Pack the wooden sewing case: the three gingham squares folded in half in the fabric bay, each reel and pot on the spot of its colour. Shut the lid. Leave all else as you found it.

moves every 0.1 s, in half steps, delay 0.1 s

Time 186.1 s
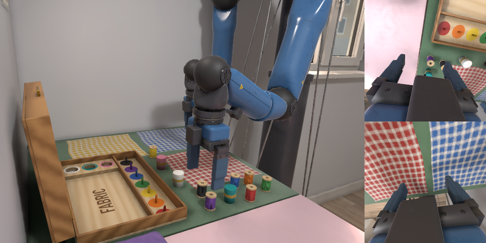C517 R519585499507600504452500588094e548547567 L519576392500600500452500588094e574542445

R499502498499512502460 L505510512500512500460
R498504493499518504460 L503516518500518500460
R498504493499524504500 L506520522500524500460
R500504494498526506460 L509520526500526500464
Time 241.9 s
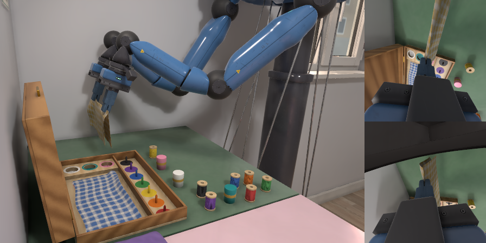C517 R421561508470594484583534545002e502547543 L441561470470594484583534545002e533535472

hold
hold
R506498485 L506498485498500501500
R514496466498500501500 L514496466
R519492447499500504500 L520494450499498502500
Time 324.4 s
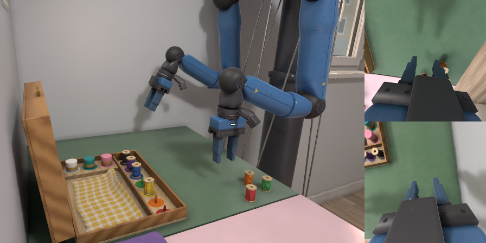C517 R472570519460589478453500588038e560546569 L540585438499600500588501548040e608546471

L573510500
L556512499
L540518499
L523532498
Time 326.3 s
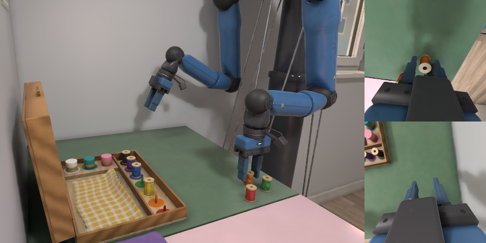C517 R472570519460589478453500588038e560546569 L557599438500600500588500548035e622541484

hold
hold
hold
L500498500500500500495
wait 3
L500478500
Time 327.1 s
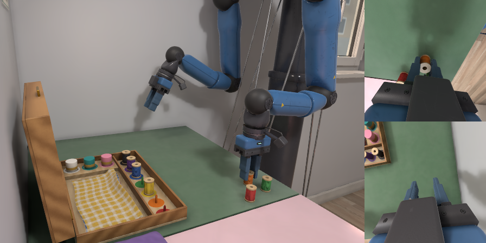C517 R472570519460589478453500588038e560546569 L557598438500600500588500548025e622541484

L500456500
L496448499
L489450495
L473462486
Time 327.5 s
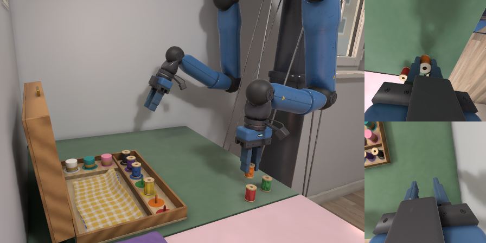C517 R472570519460589478453500588038e560546569 L556589438499600499588501548025e621542483

L455478477
L434486467
L420488461
L410490456
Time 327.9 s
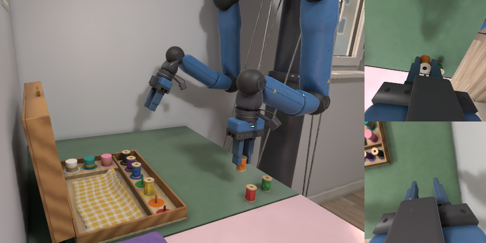C517 R472570519460589478453500588038e560546569 L545584432500600500588500548025e607546473

L405494455
L409496456
L414496457
L414498457
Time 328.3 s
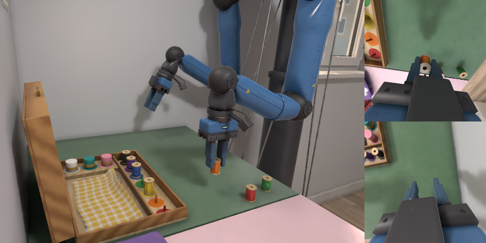C517 R472570519460589478453500588038e560546569 L525583422500600500588500548025e588547460

L412500457
L410502456
L412504459
L421504463
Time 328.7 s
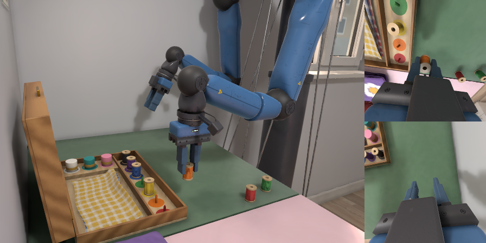C517 R472570519460589478453500588038e560546569 L505584412500600500588500548025e570542450

L433506467
L453510476
L473516486
L488526492
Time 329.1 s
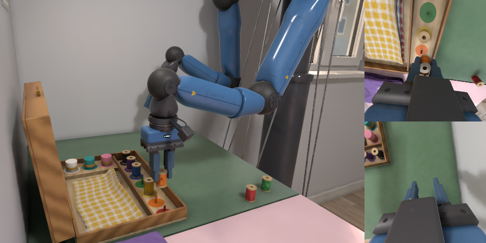C517 R472570519460589478453500588038e560546569 L492586406500600500588500548025e560538445

L493530496
L498518499
L500506500
hold
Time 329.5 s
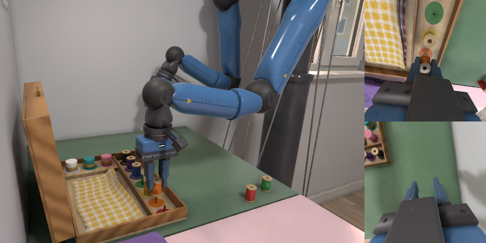C517 R472570519460589478453500588038e560546569 L491591405500600500588500548025e560537445

hold
hold
L501500502
L501502502
L499504502
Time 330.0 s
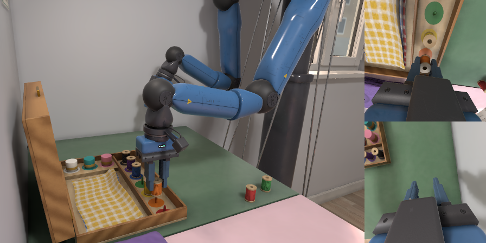C517 R472570519460589478453500588038e560546569 L491591405500600500588501548025e560538445

L500508500
L500508500
L500508500
L500508500
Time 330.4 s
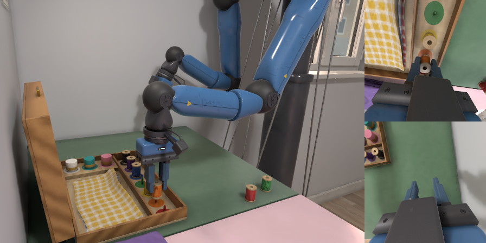C517 R472570519460589478453500588038e560546569 L491593405500600500588500548025e560538445

L500508500
L502508501
L502510501
L500510500
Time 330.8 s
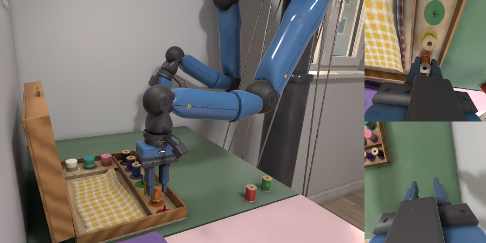C517 R472570519460589478453500588038e560546569 L491595405500600500588500548025e560538445

L500508500
L500506500
L500508500
hold
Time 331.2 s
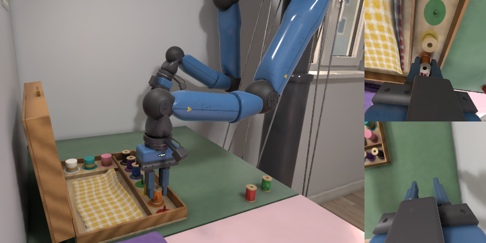C517 R472570519460589478453500588038e560546569 L491597405500600500588500548025e560538445

hold
L500500500500500500515
hold
hold
hold
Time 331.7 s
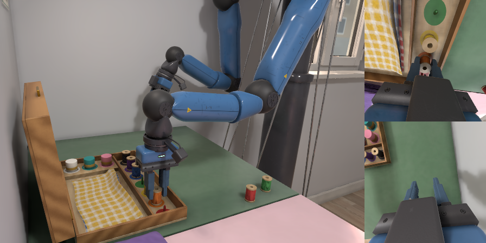C517 R472570519460589478453500588038e560546569 L491597405500600500588500548040e560538445

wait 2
L500498500
L500490500
L500480500
L501472502
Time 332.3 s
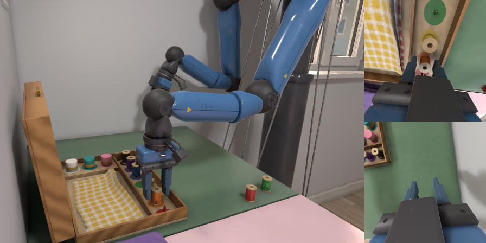C517 R472570519460589478453500588038e560546569 L491596405500600500588500548040e560538445

L502466501
L506466502
L510472503
L512480503
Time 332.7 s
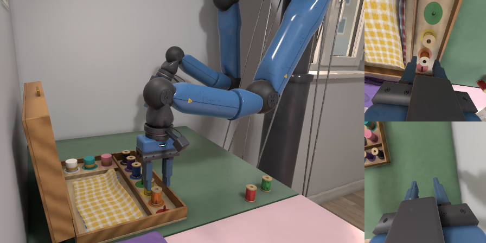C517 R472570519460589478453500588038e560546569 L492589405500600499588501548040e561538445

L510486503
L506492502
hold
hold
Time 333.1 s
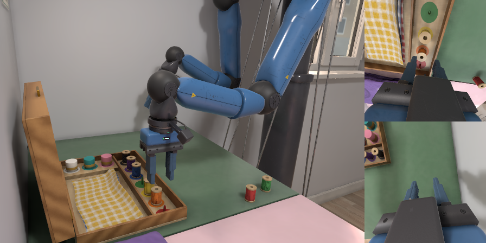C517 R472570519460589478453500588038e560546569 L493586406500600500588500548040e562538446

L516498509501500498500
L534496518499500498500
L551494525495500496500
L565494529495500496500
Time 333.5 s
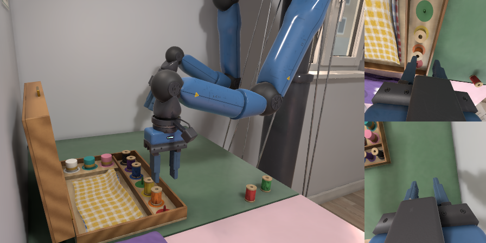C517 R472570519460589478453500588038e560546569 L498586408501600499588500548040e567541449

L574496531495500496500
L576496532493500496500
L579498530493500496500
L577500528495500496500
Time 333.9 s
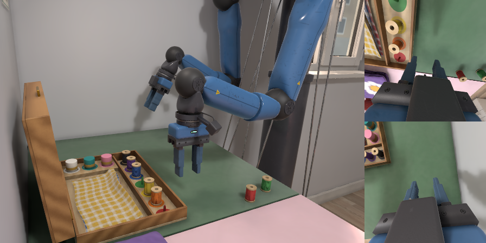C517 R472570519460589478453500588038e560546569 L514584415503600493588500548040e582546458

L579500528495500495500
L579500528495500495500
L586500528495500496500
L592502528
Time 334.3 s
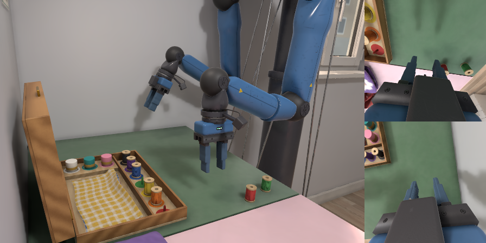C517 R472570519460589478453500588038e560546569 L530584421506599490588500548040e594547464

L598504528499500498500
L599506524497500497500
L594508520
L584510517497500497500
